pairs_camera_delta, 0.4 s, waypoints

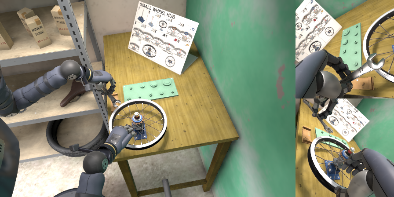R -98 162 887, 19 34 92, 33 -90 27, 40, tips 15 20 124, 21 75 125, 4 74 126, -12 75 122, -27 77 109. L -182 -29 1024, 7 62 78, -81 49 -32, 13, tips 15 -34 124, 24 -61 125, 7 -61 125, -10 -42 56, -22 -42 51. Base. Camera 897, -6 -63 -77

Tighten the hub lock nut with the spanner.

R: position x=+0 y=+0 z=+0 rotation rx=+0.1 ry=+0.0 rz=+0.0 grip=+1 thumb thumb_x=+0 thumb_y=-1 thumb_z=+0 index index_x=+0 index_y=+0 index_z=+0 middle middle_x=+0 middle_y=+0 middle_z=+0 ring ring_x=+0 ring_y=-1 ring_z=+0 little little_x=+0 little_y=+0 little_z=+0 | L: position x=+0 y=+51 z=-46 rotation rx=-1.3 ry=-15.3 rz=-19.4 grip=-13 thumb thumb_x=+1 thumb_y=-10 thumb_z=-3 index index_x=-1 index_y=+5 index_z=-1 middle middle_x=+0 middle_y=+5 middle_z=-2 ring ring_x=+0 ring_y=+0 ring_z=+0 little little_x=+0 little_y=+0 little_z=+0 | base forward=+0 left=+0 turn_left=+0.0
